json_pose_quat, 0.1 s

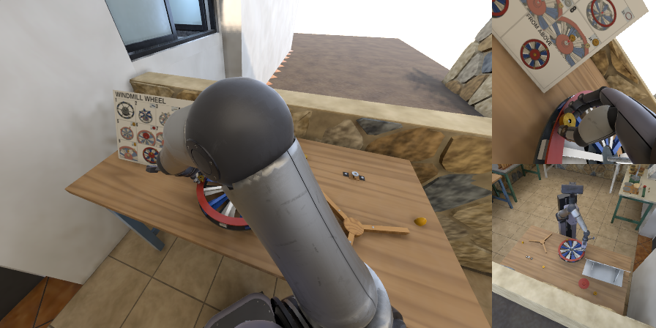R 526 -49 91, -1 2 -100, 76 -64 -2, 17, tips 13 23 104, 20 52 105, 5 54 104, -8 36 47. Base. Head -26 46. Camera 124 -34 540, 63 -30 -72, -43 -90 0
{"arm": {"position": [0.526, -0.049, 0.091], "rotation": [0.009, -0.907, -0.422, -0.001], "gripper": 0.017, "thumb": [0.013, 0.023, 0.104], "index": [0.020, 0.052, 0.105], "middle": [0.005, 0.054, 0.104], "ring": [-0.008, 0.036, 0.047]}, "base": [0.000, 0.000, 0.000], "head": [-0.448, 0.798]}

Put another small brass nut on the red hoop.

{"arm": {"position": [0.526, -0.051, 0.092], "rotation": [0.004, -0.992, -0.130, -0.001], "gripper": 0.002, "thumb": [0.014, 0.039, 0.099], "index": [0.019, 0.044, 0.102], "middle": [0.005, 0.046, 0.101]}, "base": [0.000, 0.000, 0.001], "head": [-0.447, 0.798]}
